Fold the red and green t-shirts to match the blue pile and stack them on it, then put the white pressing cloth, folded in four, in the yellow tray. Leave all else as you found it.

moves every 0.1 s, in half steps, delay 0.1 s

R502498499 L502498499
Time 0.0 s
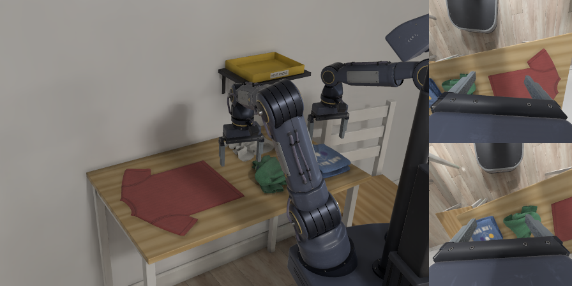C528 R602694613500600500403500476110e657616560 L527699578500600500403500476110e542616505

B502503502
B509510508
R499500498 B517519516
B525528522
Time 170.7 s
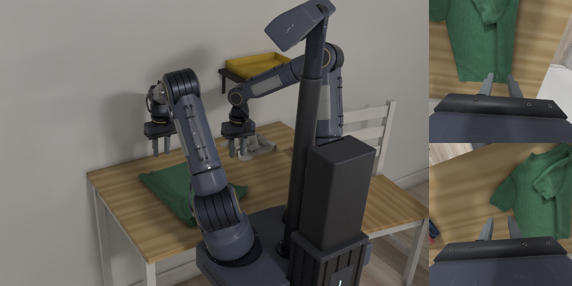C528 R527716621499600500406499466031e589617595 L459717622497600504414499449031e482625552

R450510579508490504500 L568510458499486498500
R441516594510488508500 L585512454499482498500
R444516588510488508500 L582514457498482497500
R447516581510488508500 L581516466498482497500
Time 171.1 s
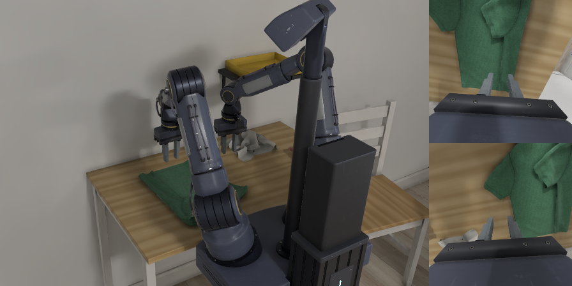C528 R520718632497600503408499461031e581621601 L468718617498600503418500443031e486621547

R449518574513488508500 L578518473496482498500
R454520564513488508500 L575518482496484498500
R455520555510488508500 L574520490498484497500
R460522547507492507500 L570522500499480498500
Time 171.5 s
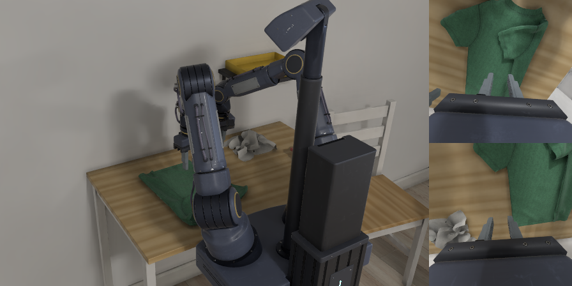C528 R508723650491599511412497452031e573628609 L487723610499600501427500432031e493619546

R464522539 L568522507497480499500
R463524535503500505500 L570524510496480501500
R460526530503500505500 L572528513497478502500
R462528526505500504500 L572530516497478502500
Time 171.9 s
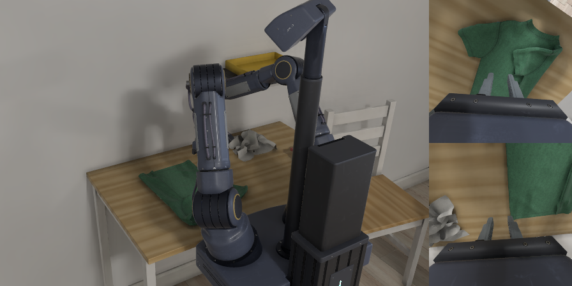C528 R499728660487598514414496449031e566635614 L502728611499600498438498422031e501620551

R463530521505500504500 L570530517498480501500
R461534517503498505500 L574532522498478501500
R462534512 L574534526497478502500
R466534504502500503500 L572536530497480502500
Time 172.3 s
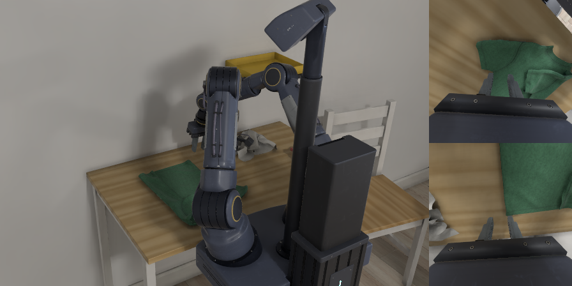C528 R491735665484597516415495448031e559642618 L518735616498600496452495413031e513625559

R469534497503500505500 L569536530498482501500
R483520497 L543522519500488500500
R495506496
L502498499
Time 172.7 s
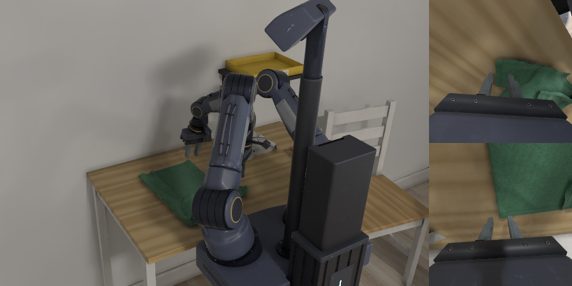C528 R485742665482597517415493448031e554647619 L530741622497600493463493407031e523632566

hold
hold
R499508498 L500508500
R497518499 L500518500
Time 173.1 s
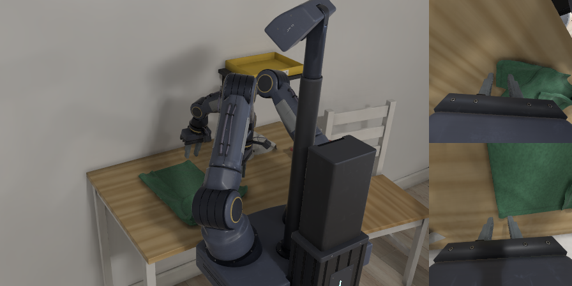C528 R484742665482597517415493448031e554647619 L531742622498600494463493407031e523632566

R497526499 L500524500
R497524499 L500524500
R497522499e495518511 L500524500
R497522499 L500524500
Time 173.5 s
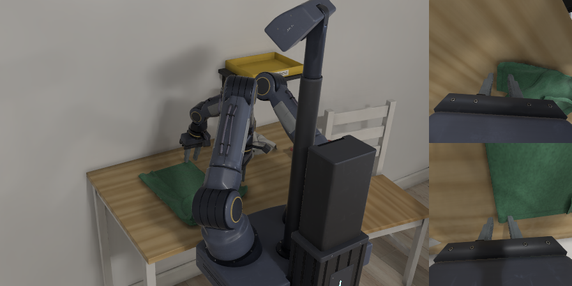C528 R484747666482597517415493448031e552650620 L531747622498600494463493407031e524635569

L502514499
R499502498
hold
hold
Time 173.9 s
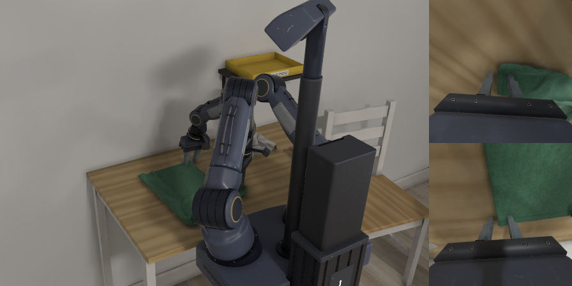C528 R483750666482597517415493448031e551652621 L531750623498600494463493407031e524637570

hold
R500500500 L499500498
R500502500 L499502498
R499502498 L499504498
R499502498 L501504497
R499502498 L501504497
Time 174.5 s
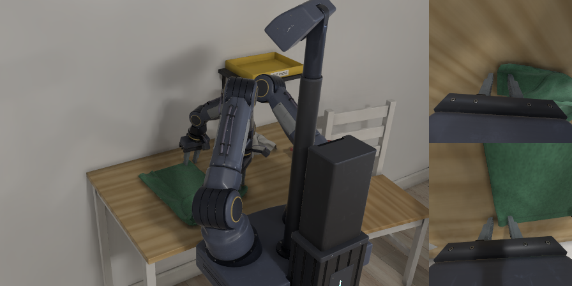C528 R483750666482597517415493448031e551652621 L531750623498600494463493407031e524637571

R501504497
L499502498
L500504500
hold
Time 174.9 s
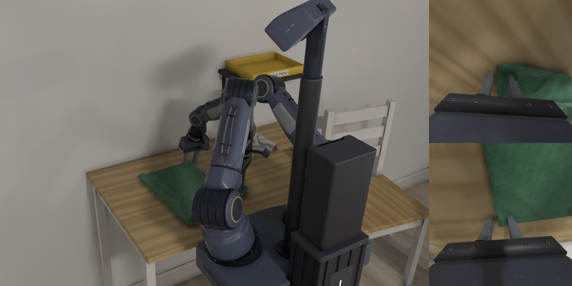C528 R483750666482597517415493448031e551652621 L531751622498600494463493407031e524637571

hold
R499504498498500501494 L501502497498500501495
R499504498498500501490 L501502497497500502490
R498504497498500504500 L499502496
R497504495498500504486 L498502494496500501488
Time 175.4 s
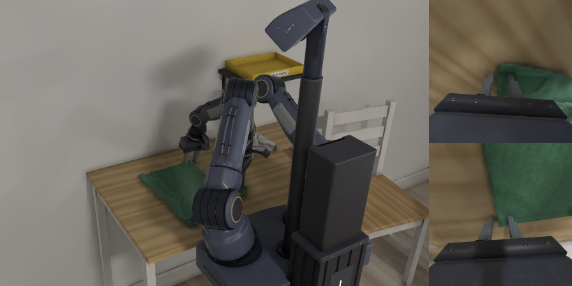C528 R483750666482597517415493448031e551653621 L531751623497600493464492407029e524638571

R493504493498500504500 L497502492496500501500
R493504493498498504495 L497502492497500502496
R492504491496498505500 L496502491497500502500
R493504493498500504493 L496502491497500502493
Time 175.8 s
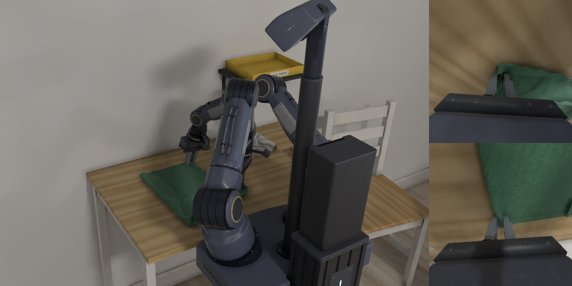C528 R483751666479597516415490448013e552653622 L531751622496599491464490407013e525638572

R489504491498500504493 L495502486494500502493
R492504491498498504495 L495502486
L496502491497500502500
R499504496498500501500 L499502496498500501500
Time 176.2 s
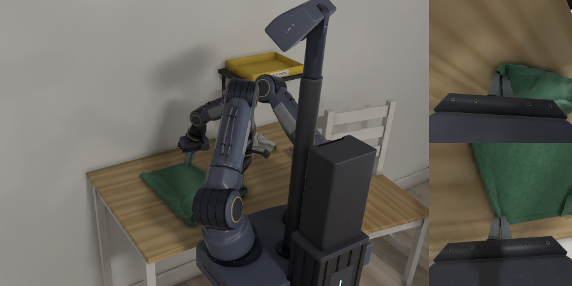C528 R481750665476596514416487447003e552653623 L530751620495599488464487408004e525638572

hold
hold
hold
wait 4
R498498494501500497500 L495488493503504498500
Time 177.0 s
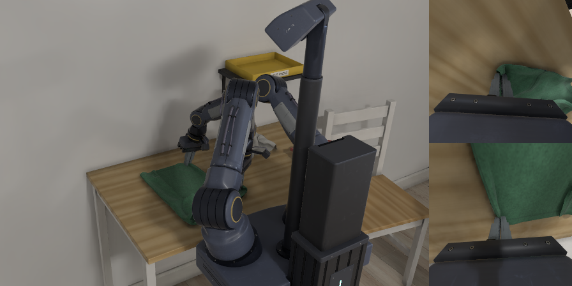C528 R480750665476596514416486447002e553653623 L530751620495599487464486408004e525638572

R497494492503500493500 L493474490508508497500
R494490492504502492500 L489466488509510496495
R495486493504502492500 L488466486509510496500
R495484493504502492500 L484464487511514495500
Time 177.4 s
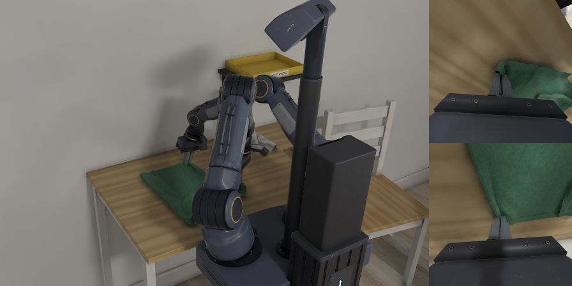C528 R480749663480597516415491448002e551653621 L528746618496600492458491410004e523634568

R494484495504502492500 L483462485512520492500
R491484494506502491500 L479460483512522492500
R491486494506502491500 L476462483510520493500
R493484493506504491500 L475464481512522492500
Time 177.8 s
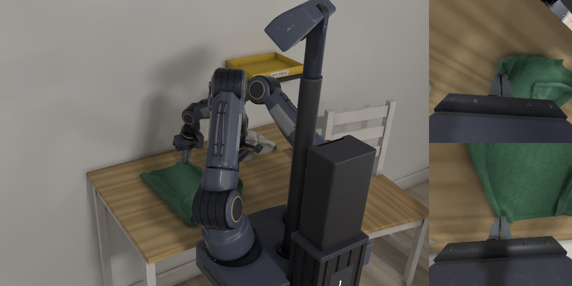C528 R478746662486597519414498449002e547652618 L524738615501600501446501416002e515626560

R493486493506502491500 L475470481512522492500
R490488492506502491500 L472474481510522493500
R490488492504502492500 L470476482509524492500
R491488494505502494500 L472478481509524492500
